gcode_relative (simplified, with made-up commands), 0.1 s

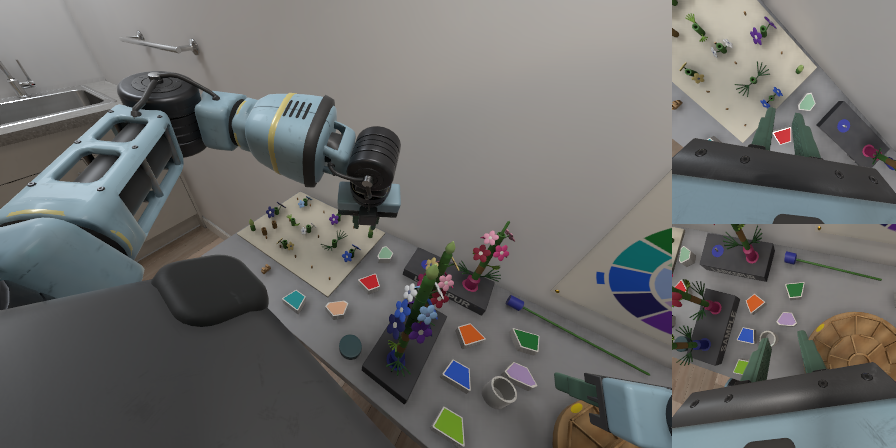R 474 -100 147, 41 28 -87, 56 -83 0, 38. L 521 305 145, 28 23 -93, 63 -77 0, 25. Base. Head 44 42. Camera 177 58 521, 53 52 -67, 70 -71 0

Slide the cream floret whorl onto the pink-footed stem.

T2 G91 G1 X-6.5 Y12.3 Z-5.3 A-0.3 B0.0 C4.1 S24.9
